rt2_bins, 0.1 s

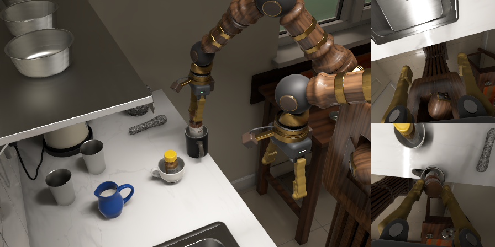R 360 -514 173, 13 -2 -99, -14 -99 0, 38. L 360 -55 308, 0 1 -100, 0 -100 -1, 100. Camera 763 413 924, -29 -73 -62, -91 40 -5

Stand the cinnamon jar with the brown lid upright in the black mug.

0 128 128 119 128 128 128 253 128 128 128 128 128 128 0
